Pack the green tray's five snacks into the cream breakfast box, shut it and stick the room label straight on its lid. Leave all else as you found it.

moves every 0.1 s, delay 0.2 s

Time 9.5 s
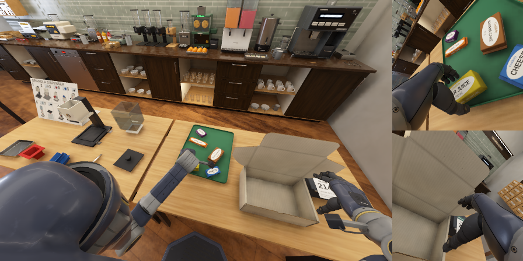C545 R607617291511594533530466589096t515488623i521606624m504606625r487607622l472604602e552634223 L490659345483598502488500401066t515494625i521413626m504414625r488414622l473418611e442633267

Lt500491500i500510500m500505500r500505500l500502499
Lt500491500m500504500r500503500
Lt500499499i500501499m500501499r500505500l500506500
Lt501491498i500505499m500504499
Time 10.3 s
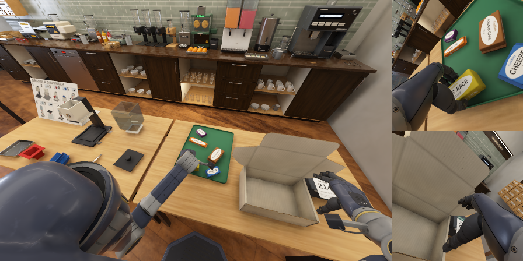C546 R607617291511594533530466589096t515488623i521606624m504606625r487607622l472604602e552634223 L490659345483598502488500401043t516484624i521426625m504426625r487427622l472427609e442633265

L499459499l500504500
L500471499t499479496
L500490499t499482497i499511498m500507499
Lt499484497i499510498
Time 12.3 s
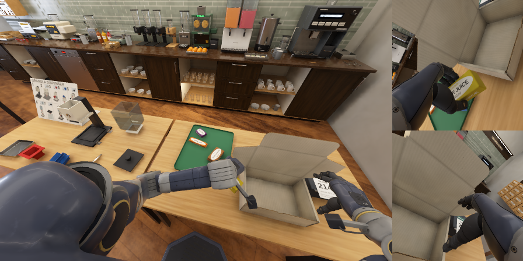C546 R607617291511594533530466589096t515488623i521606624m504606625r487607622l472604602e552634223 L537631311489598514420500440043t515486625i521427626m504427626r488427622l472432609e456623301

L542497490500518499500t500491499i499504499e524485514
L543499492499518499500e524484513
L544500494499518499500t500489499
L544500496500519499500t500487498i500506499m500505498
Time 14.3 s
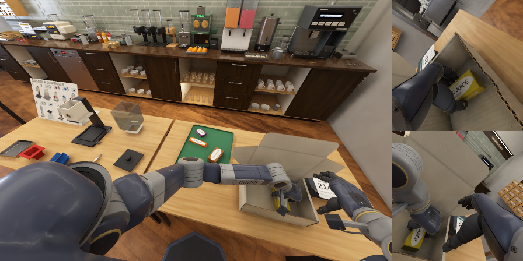C546 R606617291511594533530466589096t515488623i521606624m504606625r487607622l472604602e551634223 L598660301504599517403500524043t515486625i521427626m504427625r488427622l472432609e494606306

Lt500485498i500507499
Lt501483498i500508499m501506499r500502499
L498499500
Lt500485498
L498498500t499487498i500507498m500505498r500501500
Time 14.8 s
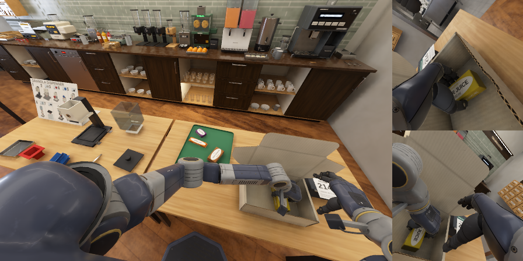C546 R606617291511594533530466589096t515488623i521606624m504606625r487607622l472604602e551634223 L598660301504599517403500524043t515485625i521427626m504427626r488427621l472432609e494606306

Lt499490499i500505499r499500500
Lt499491499i500504499m500504499
Lt500490499i499505499
Lt500495500i500502500m500502500
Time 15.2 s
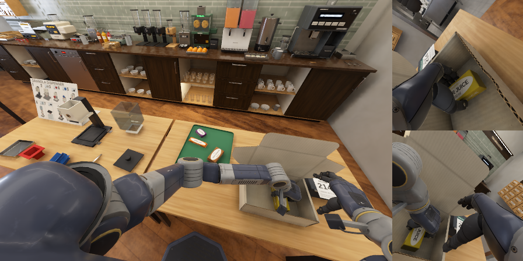C546 R606617291511594533530466589096t515488623i521606624m504606625r487607622l472604602e551634223 L598659301504599517403500524043t515486625i521427625m504427625r488427621l472432609e494606306

Lt500499500i500501500m500501500r501500500
L499498500t500501500i500499500m500499500r501499500l500498500
Lt500502500i500497500m500497500r501497500l500497500
Lt500503500i500496500m500496500r500495500l500495500
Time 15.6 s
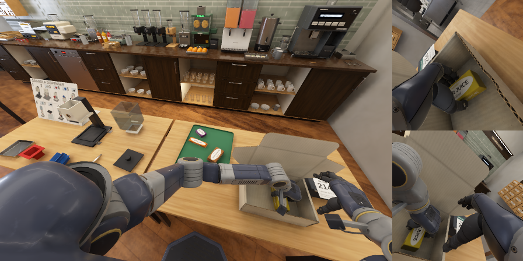C546 R606617291511594533530466589096t515488623i521606624m504606625r487607622l472604602e551634223 L598659301504599517403500524045t515487625i521426626m504427626r487427621l472432609e494606306

Lt500507500i500491500m500491500r500491500l500488500
L499498499t500513499i500484499m500484499r500484500l499477498
L499497499t500517499i500480499m500479499r500480500l499476496
L498490499t500511500i500485500r500485500l500484495
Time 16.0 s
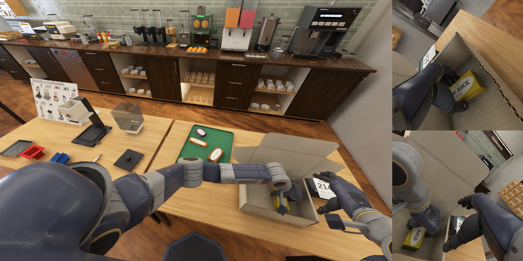C546 R607617291511594533530466589096t515488623i521606624m504606625r487607622l472604602e552634223 L598659301504599517403500524054t515491625i521422626m504422626r488421621l472425610e494606306

L498479500t500505500m500492500
L499467500
L499456499r500499500
L494454500
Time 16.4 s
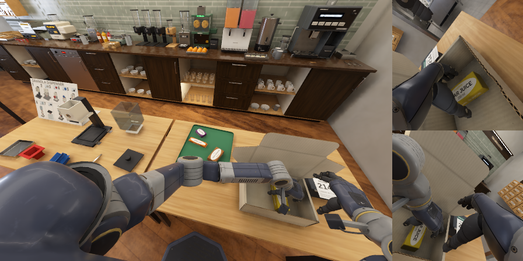C546 R606617291511594533530466589096t515488623i521606624m504606625r487607622l472604602e551634223 L598654301504598517403500524090t515506624i521401625m504401625r488402622l472403606e494605307

L485461502500501500500e493490514
L473474506
L459488509500501500500
L450497511499502500500
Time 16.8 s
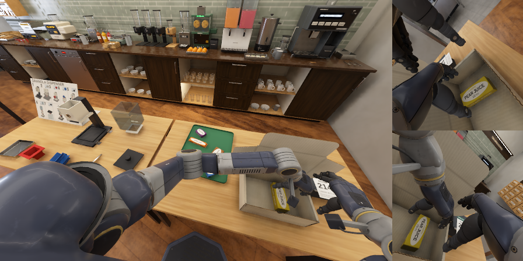C545 R606617291510594533530466589096t515488623i521606624m504606625r487607622l472604602e551634223 L594635302505598517403500525089t515505624i521401626m504401625r488401622l473404607e490601313

L448500511
L448500511500502501500e456515502
L448500511
L448500511500502501500
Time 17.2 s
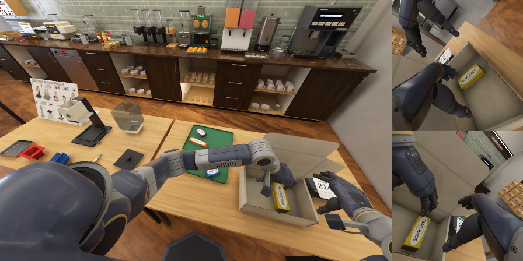C546 R607617291510594533530466589096t515488623i521606624m504606625r487607622l472604602e552634222 L576633307506598516404501526089t515506624i521401626m504401625r488401622l473404607e476607315

L448500510500502501500
L448500511500502501500
L448500511499502501500e460510485
L449500511499502501500
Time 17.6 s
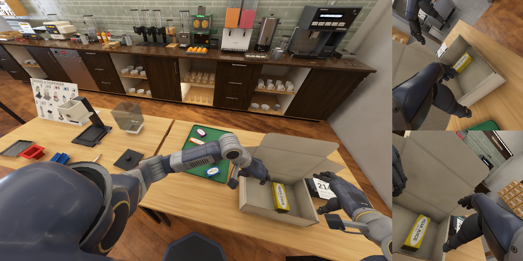C546 R607617291511594533530466589096t515488623i521606624m504606625r487607622l472604602e552634222 L553633312506598517404501529089t515506624i521401626m504401625r488401622l473404607e456614312

L450500512500502501500
L454501513500503501500
L461503516500504501500
L470505521500505501500
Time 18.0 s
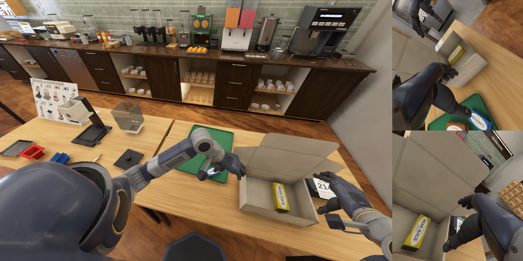C546 R607617291511594533530466589096t515488623i521606624m504606625r487607622l472604602e552634223 L531632318506598517405501532089t515506624i521401626m504401625r488401622l473404607e439619303

L480507527499506501500
L491510532499507500500
L502512536500508500500
L510514539501509500500
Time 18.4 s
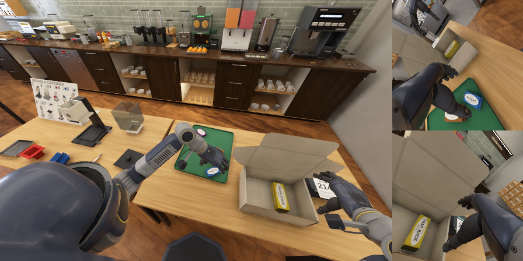C545 R607617291511594533530466589096t515488623i521606624m504606625r487607622l472604602e552634223 L518634327507599516408500539089t515506624i521401626m504401625r488401622l473404607e432619300

L516515542501510500500e516478533
L519516543500510500500
L519516543500510500500
L516521535501508500500
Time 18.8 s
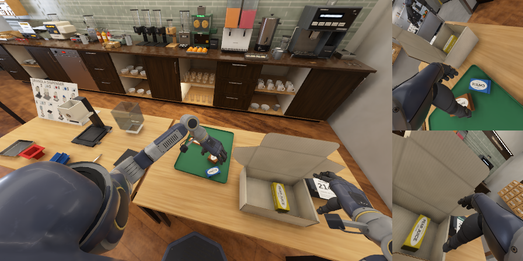C546 R607617291511594533530466589096t515488623i521606624m504606625r487607622l472604602e552634222 L522642347509599514415500553089t515506624i521401626m504401625r488401622l473404607e440609315

L509529521501505500500
L503526509
L500513502
hold
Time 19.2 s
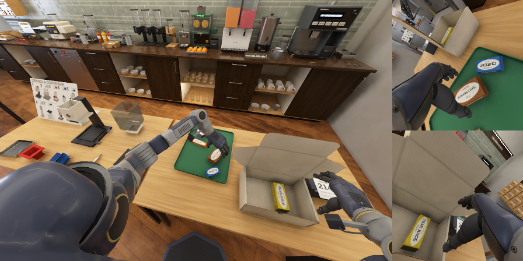C546 R607617291511594533530466589096t515488623i521606624m504606625r487607622l472604602e552634222 L528651360510599513421500561089t515506624i521401626m504401625r488401622l473404607e449604320

hold
hold
hold
hold
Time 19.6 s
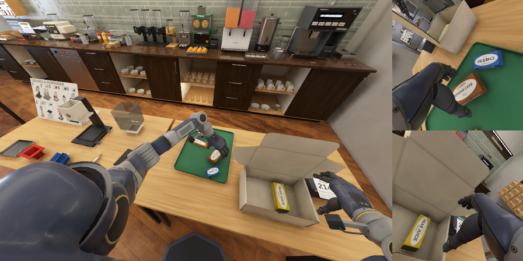C546 R607617291511594533530466589096t515488623i521606624m504606625r487607622l472604602e552634222 L529654360510599513421500562089t515506624i521401626m504401625r488401622l473404607e450605320

L501499499
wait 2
L499500499
hold
L500502499t500496500i500503500m500504500r500504500l500505502
L500514499500501500500t500488500i500511500m500512500r500512500l500512503
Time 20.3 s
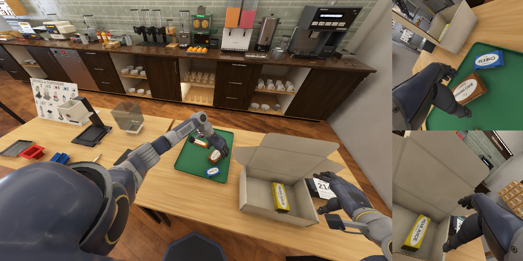C546 R607617291511594533530466589096t515488623i521606624m504606625r487607622l472604602e552634222 L529654360510599513421500561089t515506624i521401626m504401625r488401622l473404607e450605320

L500524499i500511500m500512500r500512500l500513502
L500518499t500489500i500510500m500512500r500512500l500510500
Lt500489500i500511500m500512500r500512500
Lt500499500i500501500m499500500r500504500l499496499
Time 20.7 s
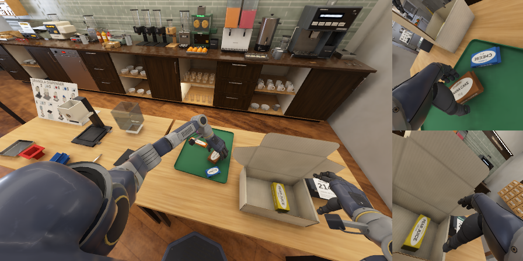C546 R607617291511594533530466589096t515488623i521606624m504606625r487607622l472604602e552634222 L529661360510599513422500562067t515495625i521412626m504412625r488412622l473418611e452607319

Lt500495500i500502500m500501500r500504500l499498500
Lt500486498i500506499m500504499r500503500l500501500
Lt501477497i499512499m500508499
hold
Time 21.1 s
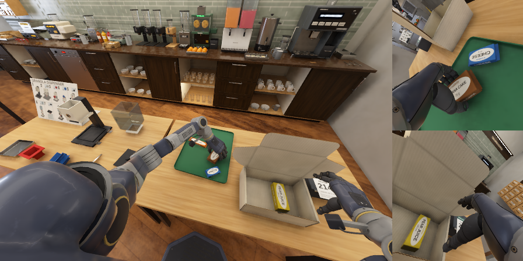C546 R607617291511594533530466589096t515488623i521606624m504606625r487607622l472604602e552634222 L529662361510599513422500562057t515489625i521417626m504417625r488419622l472418609e452607319

L500498499t501479496i500513499m500508499r500504499l500504500
L500491499t500479496i500513498
L500481500e496493505
L499467500e493489508
